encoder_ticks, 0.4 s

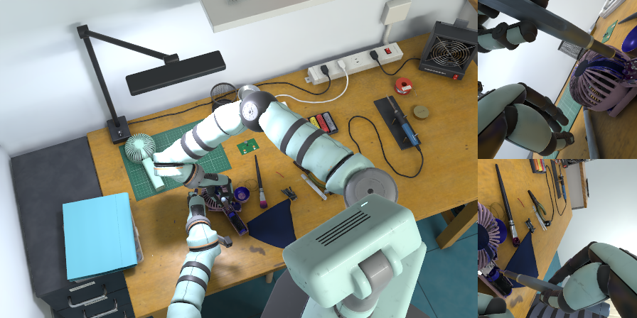R joints 88 41 -117 72 -90 120 -63, 385 -236 133, -45 31 -84, -70 -71 11, 2, tips 14 29 105, 13 50 106, 5 37 54. L joints 62 -2 -86 56 -3 -30 75, 478 -217 54, 42 -23 -88, -43 81 -41, 9, tips 12 -29 104, 17 -50 105, 4 -50 105. Torso joints 300. Camera 103 288 1460, 20 -43 -88, -91 -42 0
3049,2516,716,2866,1027,3415,1337,2,14,29,105,13,50,106,5,37,54,2752,2027,1074,2687,2009,1712,2901,9,12,-29,104,17,-50,105,4,-50,105,300

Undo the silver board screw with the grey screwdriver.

2957,2697,864,2984,1175,3207,1680,0,14,40,101,15,37,102,5,37,53,2751,2026,1075,2686,2006,1713,2901,8,12,-29,104,18,-50,106,4,-50,106,300
